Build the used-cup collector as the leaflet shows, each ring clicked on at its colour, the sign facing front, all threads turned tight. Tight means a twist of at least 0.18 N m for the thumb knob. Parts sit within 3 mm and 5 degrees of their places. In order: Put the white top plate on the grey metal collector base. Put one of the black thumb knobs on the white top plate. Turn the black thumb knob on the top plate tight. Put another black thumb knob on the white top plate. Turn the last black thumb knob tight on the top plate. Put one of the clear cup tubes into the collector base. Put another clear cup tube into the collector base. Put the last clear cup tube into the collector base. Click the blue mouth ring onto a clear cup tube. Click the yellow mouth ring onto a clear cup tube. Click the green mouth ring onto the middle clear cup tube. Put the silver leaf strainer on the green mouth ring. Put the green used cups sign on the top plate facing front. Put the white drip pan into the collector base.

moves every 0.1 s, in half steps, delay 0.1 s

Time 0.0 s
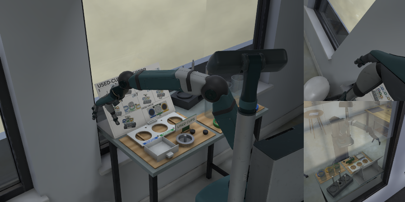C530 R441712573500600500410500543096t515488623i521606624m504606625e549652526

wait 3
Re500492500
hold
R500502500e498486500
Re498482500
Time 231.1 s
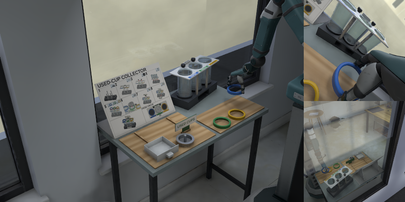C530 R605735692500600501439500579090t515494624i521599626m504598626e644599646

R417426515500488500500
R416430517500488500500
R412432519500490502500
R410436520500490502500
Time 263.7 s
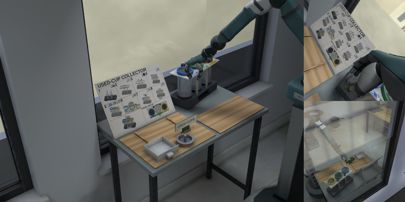C530 R547711668499600501411499547027t515525624i521566625m504568625e630597627

R478538394498480498500
R478542394500480500500
R476544396500480500500
R476546396500480500500
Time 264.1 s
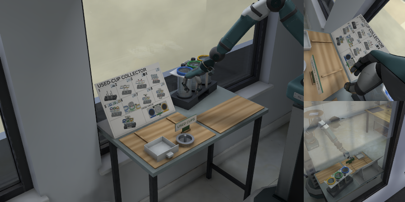C530 R542721643500600501405499531030t515524624i521570625m504569625e622600619

R475550401500480500500
R475554403498482500500
R475558405498482500500
R478564408500482500500
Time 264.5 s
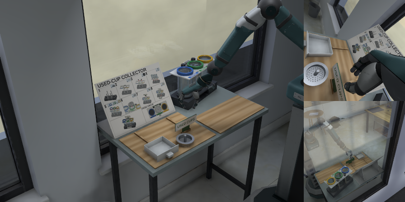C530 R536732622500600500401500516030t515524624i521570625m504569625e613608612

R480566422500484502500
R482566438498488502500
R490556463
R496542484
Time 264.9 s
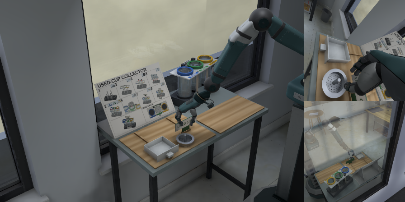C530 R532745608500600500400500506030t515524624i521570625m504569625e606616607

R499522496
R502506500500500500500
hold
R500500500
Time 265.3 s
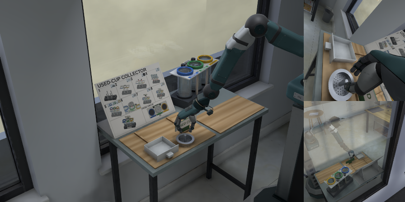C530 R532751606500600500400500506030t515524624i521570625m504569625e604621606

R498502500
R498512500
R498524502
R498530502
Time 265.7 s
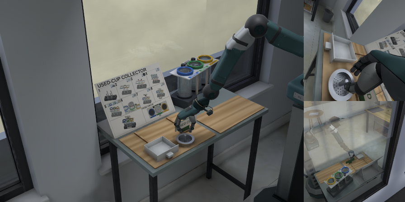C530 R532752606500600500400500506030t515524624i521570625m504569625e603622606

R498528502
R500526500
R500522500
R500514500
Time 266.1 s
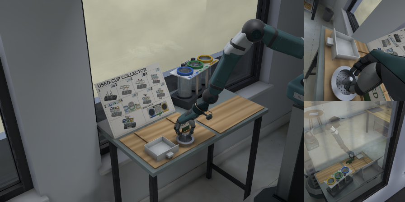C530 R531758607500600500400500506030t515524624i521570625m504569625e601627606

hold
hold
Rt500504500i500496500m500495500
hold
Rt500504500i500496500m500495500
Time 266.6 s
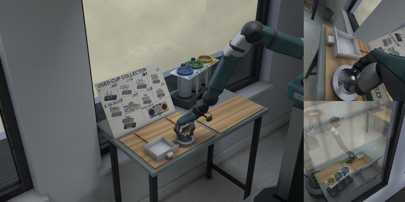C530 R531760607500600500400500506029t515525624i521569625m504569625e600628606

Rt500503500i500496500m500495500
Rt500503500i500496500m500495500
Rt500503500i500496500m500495500
Rt500503500i500496500m500495500
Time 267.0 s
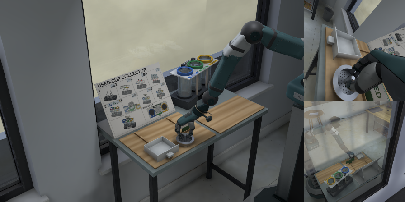C530 R531760607500600500400500506017t516530624i521563625m504561625e600628606

Rt500504500i500496500m500495500
Ri500496500m500495500
Rt499499500i500496500m500495500
Ri500496500m500500499
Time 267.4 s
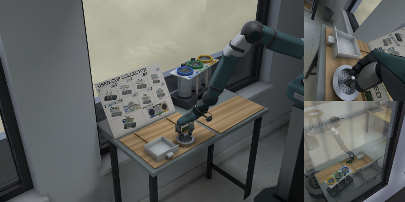C530 R531759607500600500400500506009t516533624i521558625m504556626e600628606

Ri500495500m500501499
Ri500495500
Rt500504499i500499499m500498500
Rt501510498i500497498m500496499
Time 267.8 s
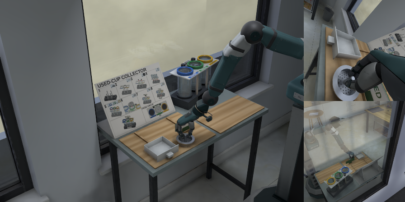C530 R531759606500600500400500506010t515531624i521554626m504556625e600628606

Rt501509498m500497499
R500496500t501509498i500496499m500497499
R500484500t501509497i500495498m500496498
R500466500t501509497
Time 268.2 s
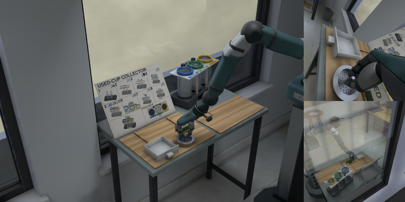C530 R531759607500600500400500506006t515534624i521554625m504555625e600628606

R500448502t501510497i499494497m500494497
R501432504t501511497i499494498
R501414508500502500500t501512497i499493498m501494498
R502400514500502498500t501514496i499492497m501493497
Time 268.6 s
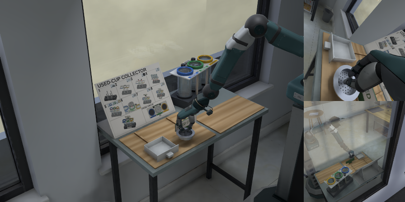C530 R531746607499600500400499506005t516534624i521553625m504555625e607616607

R504396524500504498500
R503400536499508496500t501514495
R506408554499510496500
R509418570499512496500
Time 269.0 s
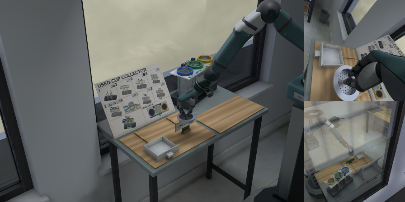C530 R532727612501600500400501510005t516534624i521553625m504555625e615605608

R510432581499516496500
R512446593499518496500
R515462601499520494500
R518472606499520494500
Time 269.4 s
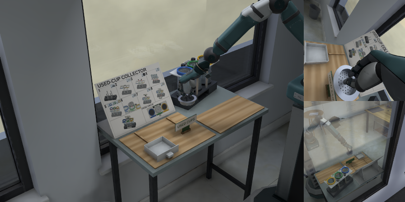C530 R535711631504600499403504523005t516535624i521553625m504555625e626597615

R519478608499520496500
R521482610499520496500
R523484610499520496500
R525484610499520496500
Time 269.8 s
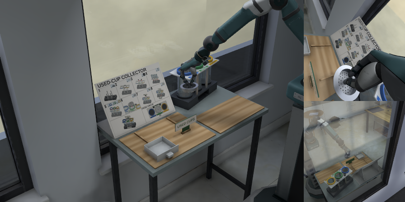C530 R539706654507600497408507538005t516535624i521553625m504555625e628597623

R525482610499520496500
R527482609499520496500
R526480607499518496500
R524476608499518496500
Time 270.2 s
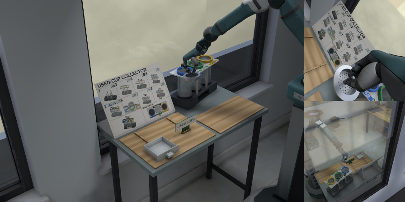C530 R544703674509599495414510550005t516535624i521553625m504555625e630598630

R524474606497518496500
R524474606497518496500
R524474608500516498500m500492496
R523476608500516498500
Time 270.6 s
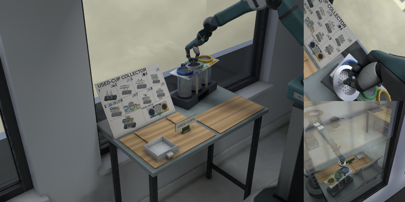C530 R549697697511599491422514561005t516535624i521553625m504555625e631602638

R521482608500516498500
R518494603500514498500
R513518585500510500500
R509536561502508500500
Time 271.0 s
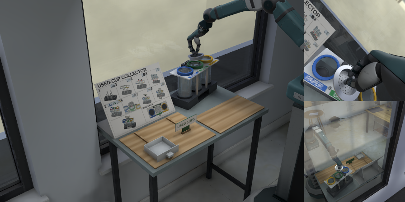C530 R554694722511599489430516570004t516535624i521553625m503555625e630612651

R505542532
R504538512
R502520502t500511497i500494498
R502506500t499509498i500496499m501493497
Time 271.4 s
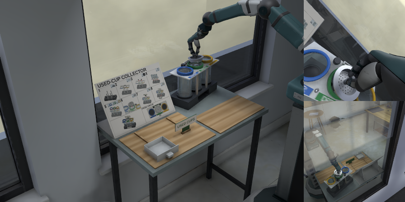C530 R555703728511599489432516572004t516535624i521553625m503555625e629617655

hold
hold
R500508498500500502500t500510497
R498516500502500502500
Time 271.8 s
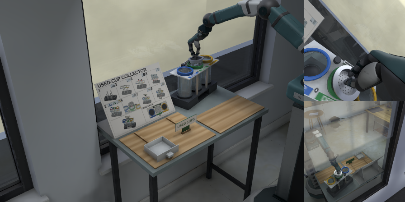C530 R555703728511599489432515572005t515534625i521553625m504554625e629617654

R496514503
R495508505
R495504505500502502500
R496502503503502504500
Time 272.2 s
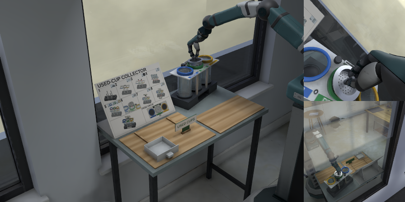C530 R554706728510599490432514572005t515534624i521553625m504555625e628619655

R498500500505500503500
R502500498505500503500
R502502498505500503500
R502502500505500503500
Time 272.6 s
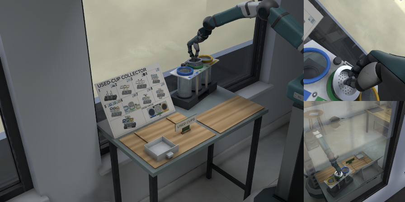C530 R553706729507599493432510573005t515534624i521553625m504554625e628617654

R502502498503500504500
R502502498503500504500
R502502498505500503500
R504502497505500503500
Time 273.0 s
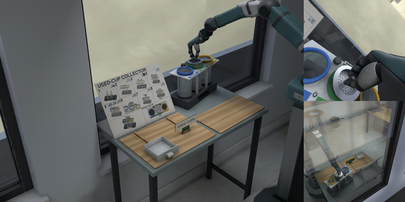C530 R554707728504600495432507573005t515534624i521553625m504554625e629616654

R504504497505500503500
R504506497505500505500
R503506495505500505500
R503506495505500505500
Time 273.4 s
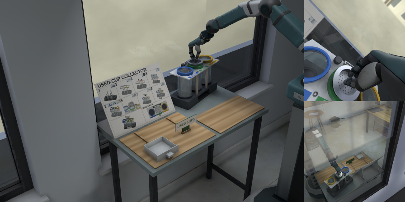C530 R554708728501600499432502573005t515534624i521553625m504554625e630614653

R504510497
R502512500502500502500
R500510500
hold
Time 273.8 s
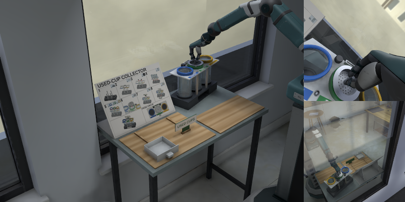C530 R555710728499600501432498573005t515534624i521553625m504554625e630614653

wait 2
Rt500505498i500498499m500496498
Rt501500500i500499500m500499500
Rt500498500i500502500m500502500
Rt500496500i500505500m500505500
Rt499491500i500514500m500514500
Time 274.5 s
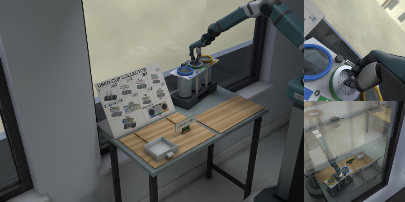C530 R555710728499600501432498573009t516532625i521554625m504556626e630614653

Rt499491500i500514500m500512500
Rt500497500i500509500m501507500
Ri500502500
Rt500502500
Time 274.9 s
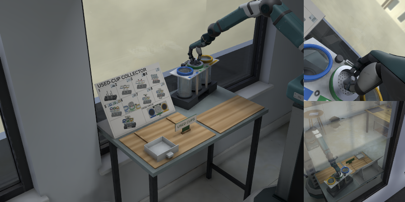C530 R555710728499600501432498573028t515525625i521568625m504568626e630614653

hold
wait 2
R500486500t500502500i500499500m500499500
R502472498
R507470495t500501500
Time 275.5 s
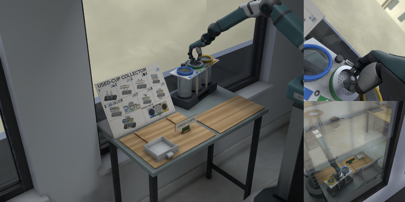C530 R555708728499600501432498573025t515527625i521566625m504567626e631612652

R515474490
R532474481500502500500
R552478468
R573490461500502498500
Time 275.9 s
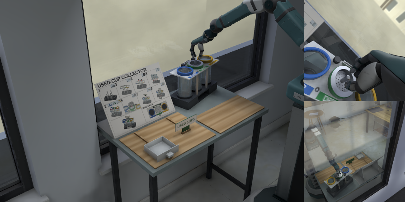C530 R558703725499600501432498573024t515527625i521566625m504567626e634607649

R585506459502504498500
R586526465
R584542467501502496500
R579556472499502494500
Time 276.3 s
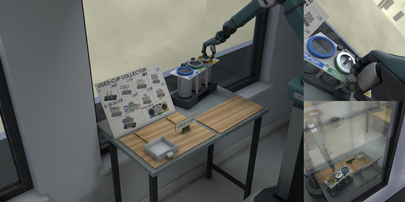C530 R575704717499600503434497575024t515527625i521566625m504567626e642597644

R573564475499502496500
R567570474501502496500
R565572474501502496500
R562574470501502496500
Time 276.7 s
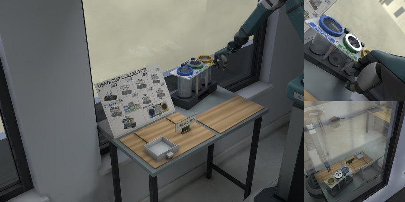C530 R591718710502600504435499576024t515527625i521566625m504567626e645597645

R558574469
R554570468502502498500
R548564468500502498500
R535548476500502498500
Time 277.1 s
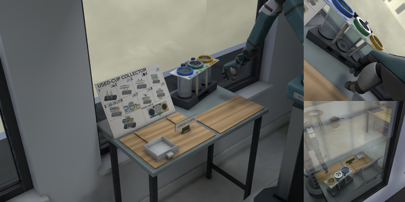C530 R605736702505600505436499577024t515527625i521566625m504567626e644603652

R524530484
R513514492
R504504497
hold
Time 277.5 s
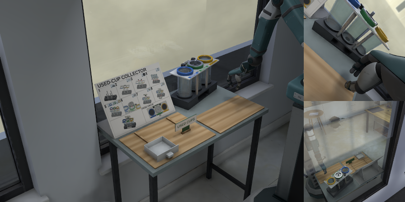C530 R609741699505600505437499577024t515527625i521566625m504567626e643605654

hold
B502500500
B509500500
B518500500
R497500496 B528500500
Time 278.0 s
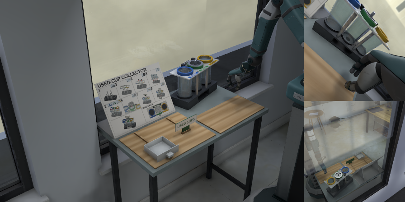C530 R608741698505600505437500577024t515527625i521566625m504567626e640605651

B537500501
B545500501
B552500501
B558500501
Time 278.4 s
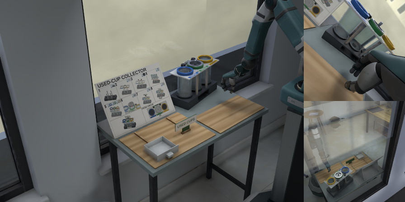C530 R595741686505600505437500577024t515527625i521566625m504567626e626605638

B563500501
B566500501
B568500501
B568500500
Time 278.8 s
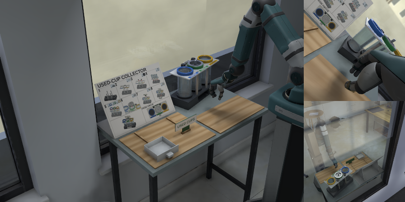C530 R574741666505600505436500577024t515527625i521566625m504567626e605605618

B567500500
B564500501
B561500501
B556500501
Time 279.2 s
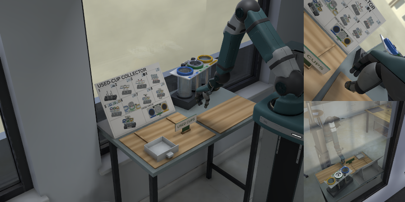C530 R556741649505600505436500577024t515527625i521566625m504567626e589605604

B549500500
B542500500
B534500500
B525500500
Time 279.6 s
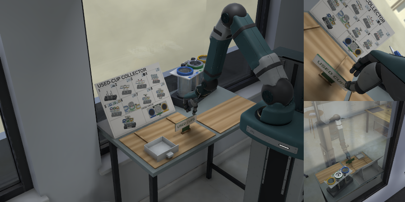C530 R539741633506600505436500577024t515527625i521566625m504567626e573605588

B514500500
B505500500
hold
hold
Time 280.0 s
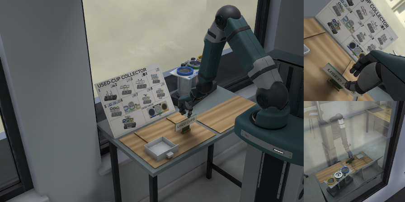C530 R534741628505600505436500577024t515527625i521566625m504567626e568605583

hold
R498516500
R499530504
R497536505500502502500
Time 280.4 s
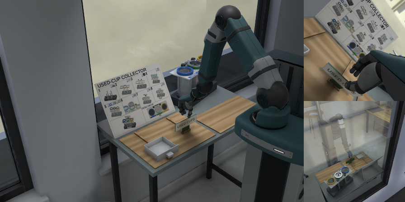C530 R534743628505600505436500577024t515527625i521566625m504567626e568606584

R498536500
R500532498500500500500
R500528500
R500516500
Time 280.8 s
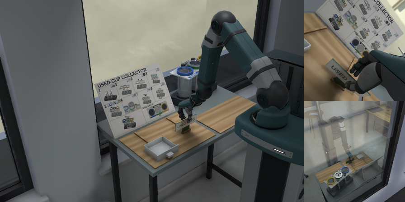C530 R534750629505600505437499577024t515527625i521566625m504567626e565612588

hold
R500500500
hold
Rt500505500i500496500m500494500
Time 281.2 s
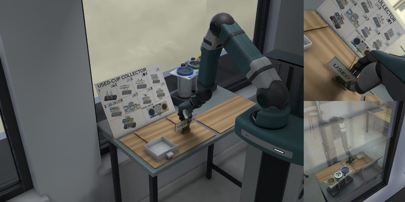C530 R534752629505600505437499577024t515527625i521566625m504567626e564614590

hold
Rt500505500i500495500m500494500
Rt500505500i500495500m500494500
Rt500505500i500495500m500494500
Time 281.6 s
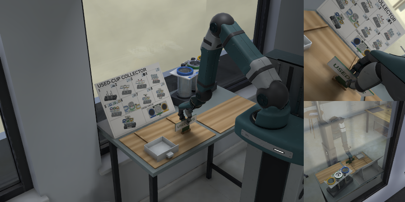C530 R534752629505600505437499577012t515533625i521560625m504559626e564614590

Rt500505500i500495500m500494500
Rt500505500i500495500m500494500
Rt500505500i500495500m500495500
Rt500501500i500495500m500499499
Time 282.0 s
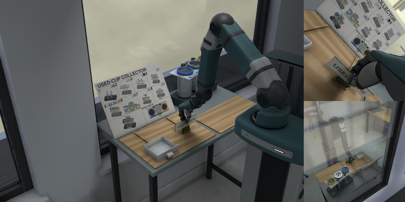C530 R534752629505600505437499577002t515537625i521555626m504554627e564614590

Rt500505498i500498499m500497498
Rt501510497i499497498m500496498
Rt501514495i499495497m500495498
R500496500i499494497
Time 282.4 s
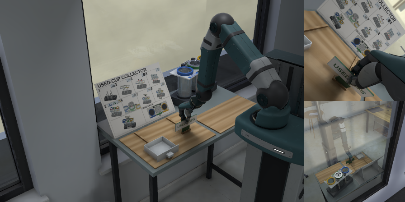C530 R534752629505600505437499577000t515539625i521554625m504553626e564614590

R500484500i500493497m500494497
R500470500
R498466500
R494464501
